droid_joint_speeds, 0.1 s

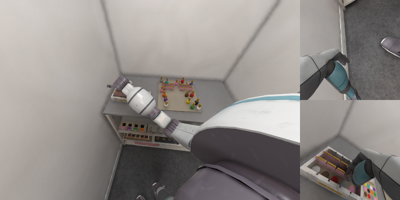R joints 34 13 -20 98 -13 -94 54, 736 -212 919, 5 -3 -100, 78 -63 6, 0, tips 21 48 153, 30 68 155, 6 68 155. L joints -10 11 -4 49 1 -23 -5, 78 366 272, -48 25 -84, -85 9 51, 119, tips 22 14 152, 30 -130 154, 6 -130 154. Torso joints 562. Base. Head -32 49. Camera 103 -41 1540, 56 -35 -75, -52 -85 0

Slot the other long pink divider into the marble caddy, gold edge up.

[-0.02, 0.00, 0.00, -0.03, -0.01, 0.04, 0.02, 1.00, 0.000, 0.000, 0.000, 0.000, 0.000, 0.000, 0.000, 0.000, 0.000, 0.00, 0.00, 0.00, 0.00, 0.00, 0.00, 0.00, 0.00, 0.000, 0.000, 0.000, 0.000, 0.000, 0.000, 0.000, 0.000, 0.000, 0.000, 0.000, 0.000, 0.00, 0.00, 0.00]
